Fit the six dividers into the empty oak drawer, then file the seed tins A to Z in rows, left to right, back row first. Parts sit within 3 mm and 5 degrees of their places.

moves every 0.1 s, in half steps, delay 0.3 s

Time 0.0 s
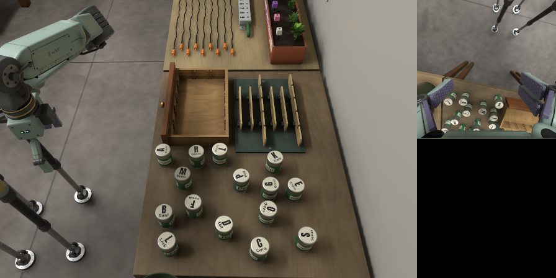C554 R400664363500600500480500598120e415638445

hold
B504500500
B513500500
B526500500
B540500500
B551500500
B560500500
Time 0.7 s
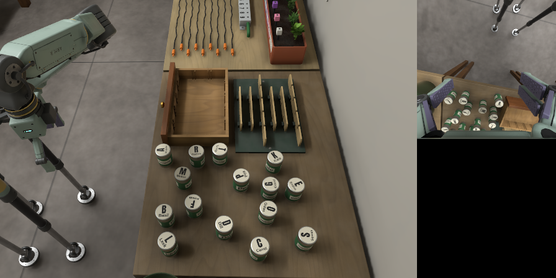C554 R402663364500600500480500598120e417638445

B565499500
B566499500
B566499500
B562500500
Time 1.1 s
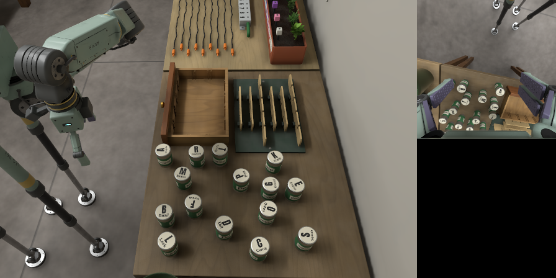C554 R424664368500600500480500598120e436638449

B553500500
B544500500
B532500500
B518500500
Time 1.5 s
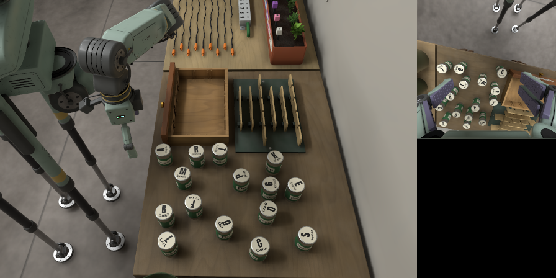C554 R450664373500600500480500598120e462639454

hold
hold
hold
hold
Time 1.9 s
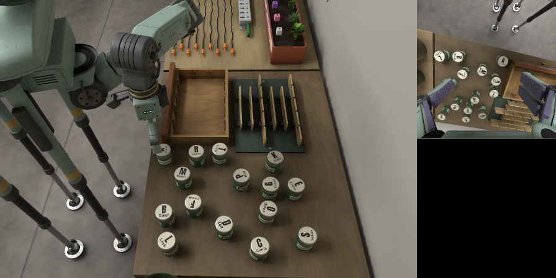C554 R462664376500600500480500598120e477639457

hold
hold
R506500506500498500500
R515500514500492500500
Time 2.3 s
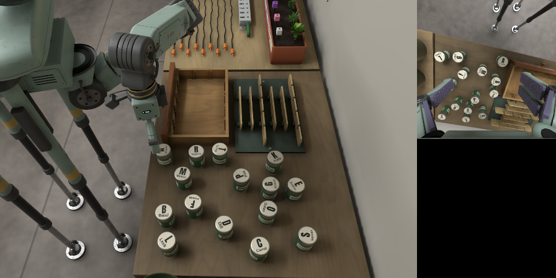C554 R461664375500600500480500598120e476638457

R539500532500480500500
R562500553500470500460
R586500575500458500460
R598500586500452500460e451492582
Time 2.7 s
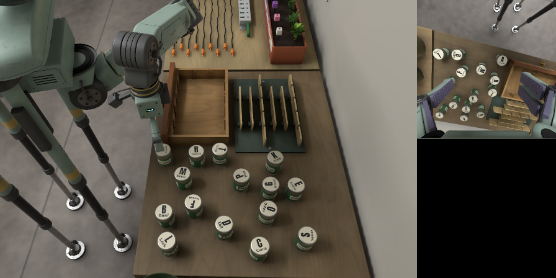C554 R463664377500600500476500597120e476639458

R605500593500448500460e443484580
R605498593501448498460
R606500591501448498460
R608500592501446498460
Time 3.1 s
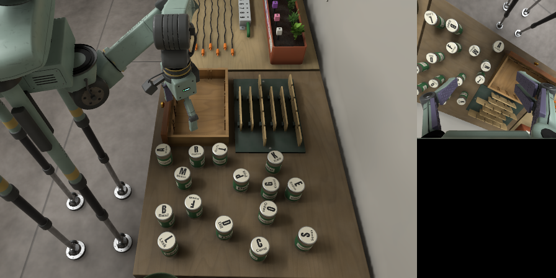C554 R481664393499600500448500586105e471641472

R608500592501446498460
R606500591501448498460
R605500590501448498460
R606500591502448497500
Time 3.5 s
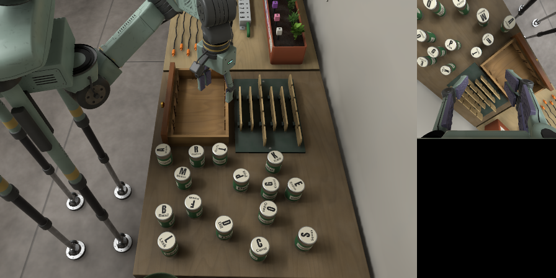C554 R503664412499600499420500560069e463641483

R604504588502450497500
R598516582501452498500
R578542565501460498500
R554568546502474497500
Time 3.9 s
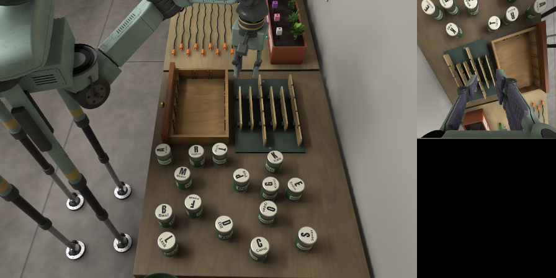C554 R524664431499600499404499528032e462641484

R531592523502486497500
R514606508
R503610499
R500606500
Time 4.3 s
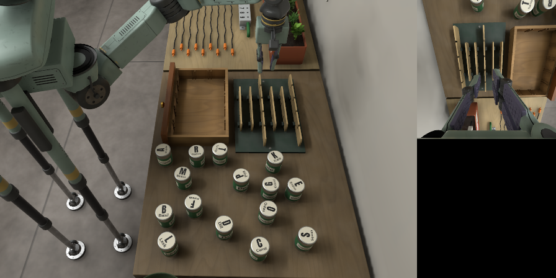C554 R539674444500600500400500503024e465645483

R500602500
R500586500
R499558497
R500530500
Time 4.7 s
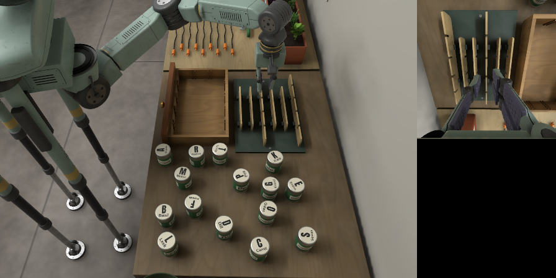C554 R540697444500600500400500502024e465655489

R500512500
hold
hold
hold
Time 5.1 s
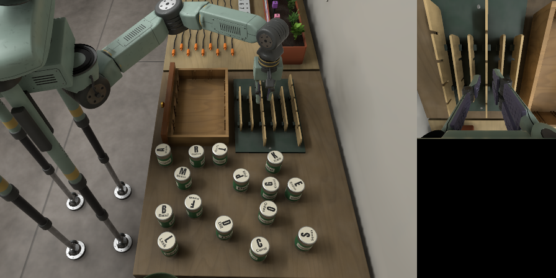C554 R540708444500600500400500502024e464662492

hold
R500502500
R501510498
R501526498
R502538501502500501500
R502546501
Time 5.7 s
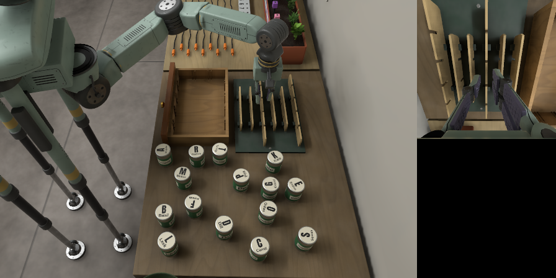C554 R540708444500600500400500502024e464662492

R501544498500500500476
R498532499
R499516502
R500506500
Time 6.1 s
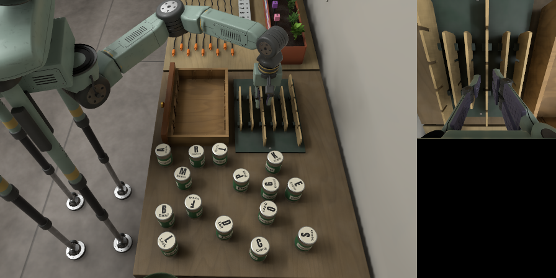C554 R540715444500600501400500502024e465665492

hold
hold
hold
hold
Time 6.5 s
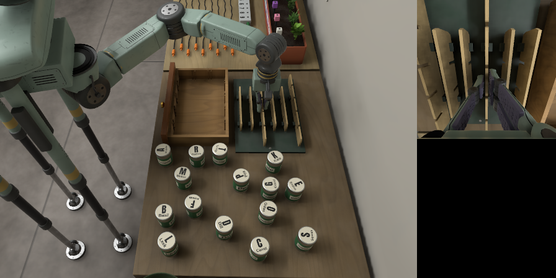C554 R540720444500600500400500502005e465668493

R500490500
R500476500
R500448500
R495430501
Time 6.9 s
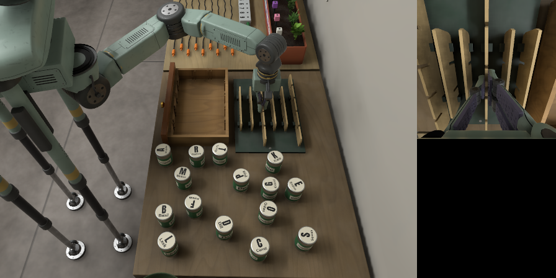C554 R540720444500600500400500502004e465668493

R475436503
R449454507
R414478512
R389492515e420480560
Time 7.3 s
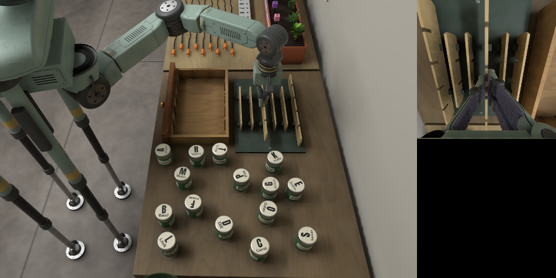C554 R539710444500600500400500502004e464663492

R369498517e398470565
R361500518498498503500e394476560
R374502516
R395502512498500503500
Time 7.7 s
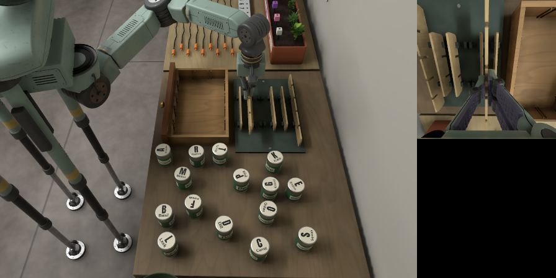C554 R524704446501600501400501502004e453659501

R428504508
R463506504
R487508502
R497508501
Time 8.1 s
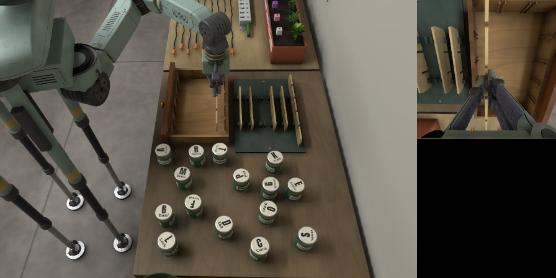C554 R498704449501600500400501501004e433656511

hold
hold
hold
R500502500
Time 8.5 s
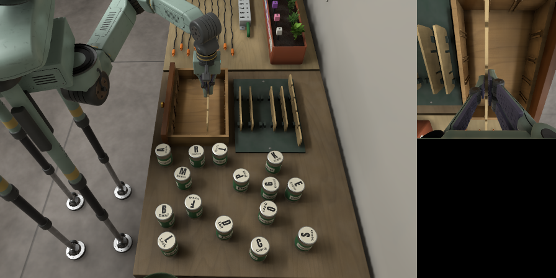C554 R493706450500600500400500501004e430657513

R500504500
R500512500
R499522502
R499530502
R498536499
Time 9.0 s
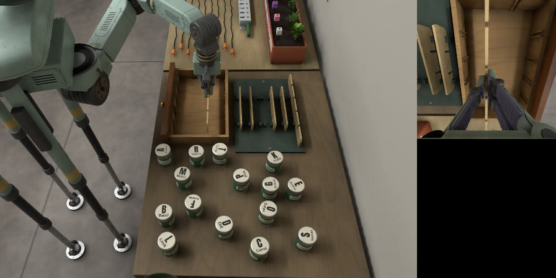C554 R493706450500600500400500501004e430657513

R500538500
R500538500
R500532500
R498526499501500498500
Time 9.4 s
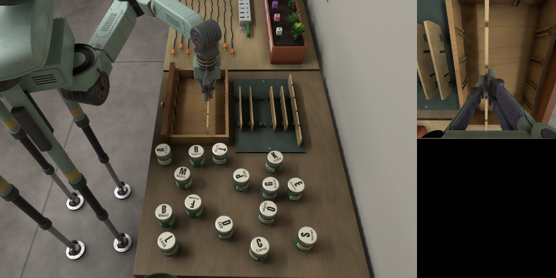C554 R493712450500600500400500501004e430660514

R500516500
R500508500
hold
hold
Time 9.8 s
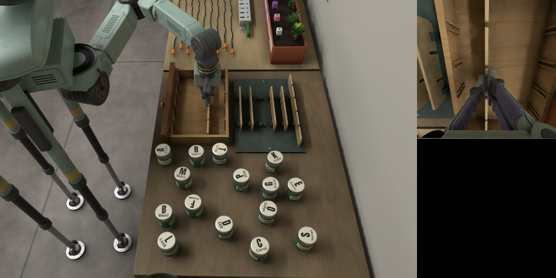C554 R493719450500600500400500501004e430663514

R500502500500500500512
hold
hold
hold
hold
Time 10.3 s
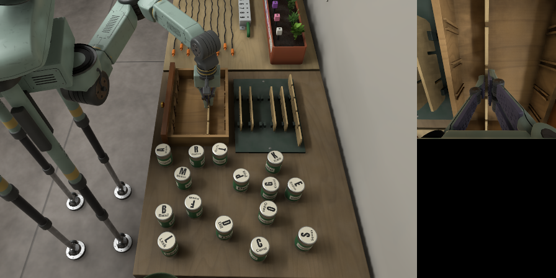C554 R493720450500600500400500501004e430663514

hold
R500496500
R500488500
R503472499
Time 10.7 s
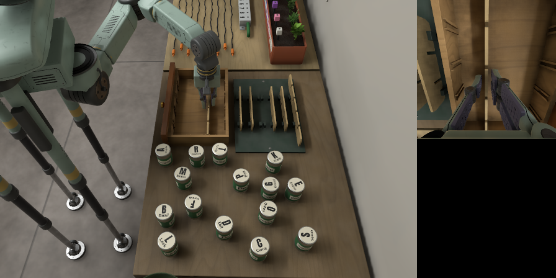C554 R493720450500600500400500501018e430663514

R507454500
R523452497
R549466496
R583484494499500502506
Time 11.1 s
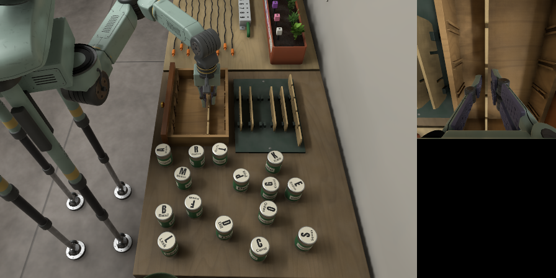C554 R493717450500600500400500501018e430662514

R610494491
R626500489
R635500488
R635502488
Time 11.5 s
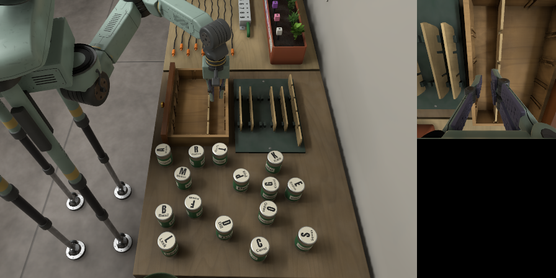C554 R503710449500600500400500501019e437658510

R639502490
R637502489
R637502489
R626502489
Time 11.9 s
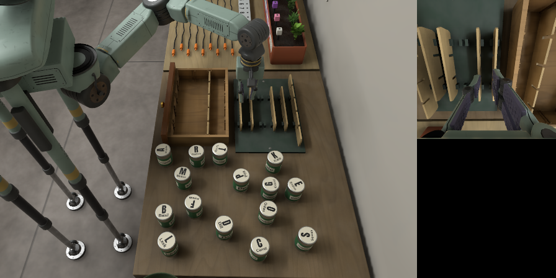C554 R526710447499600500400499501024e457659498

R610502491
R578504495
R544510496
R521512501
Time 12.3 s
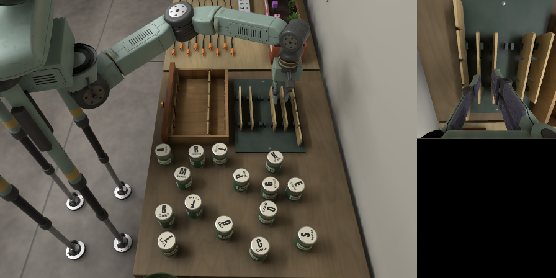C554 R557710444498600499400498501024e475661478

R508510502
R502506501
hold
hold
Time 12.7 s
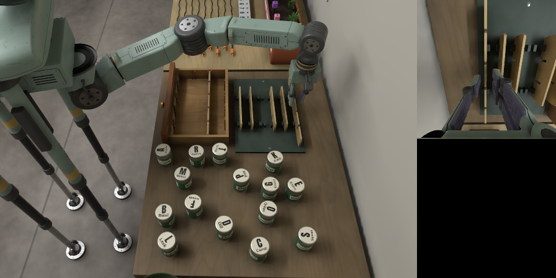C554 R568711443499600500400499501024e482662466

hold
R500502500
R500508500
R500518500
